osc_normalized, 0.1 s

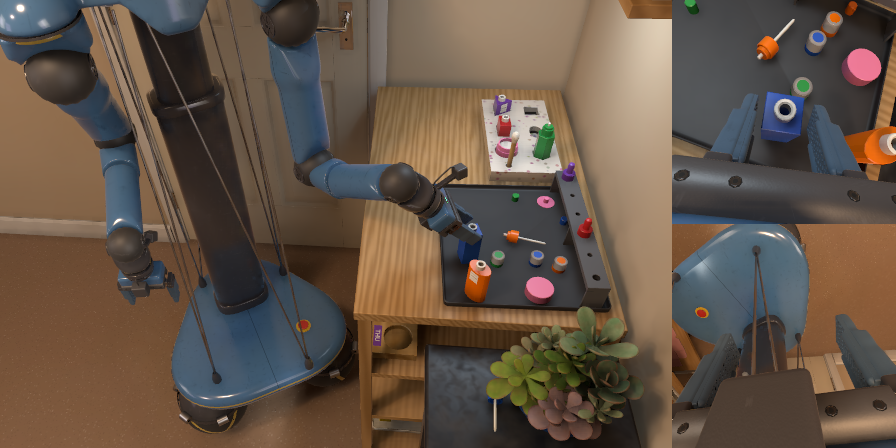R 148 -225 727, -14 2 -99, -35 -94 3, 94. L 432 450 922, 19 68 -71, 96 -27 0, 48. Base. Camera 1098 -107 1821, -65 25 -72, 40 91 -5

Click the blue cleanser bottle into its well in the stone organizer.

[0.000, 0.000, 0.000, 0.000, 0.000, 0.000, -1.00, 0.005, 0.022, -0.021, -0.005, -0.010, -0.012, 0.43, 0.000, 0.000, 0.000]
